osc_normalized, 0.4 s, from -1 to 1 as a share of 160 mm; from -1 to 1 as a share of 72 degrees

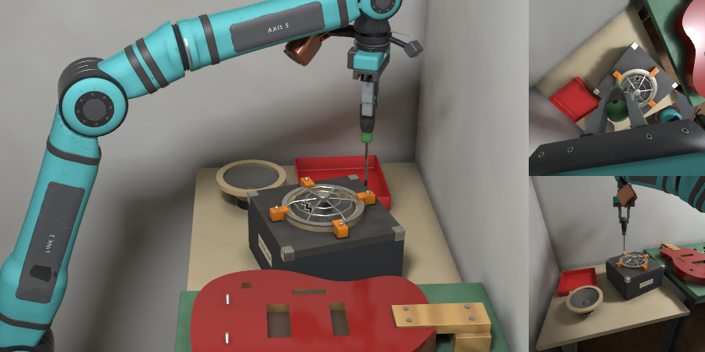R 740 -292 1118, 0 0 -100, -83 -56 0, 31. Base. Camera -357 -1456 1814, 52 72 -47, 81 -59 -2

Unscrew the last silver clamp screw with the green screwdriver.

[-0.068, 0.138, 0.011, -0.002, 0.005, -0.618, 1.00, 0.000, 0.000, 0.000]
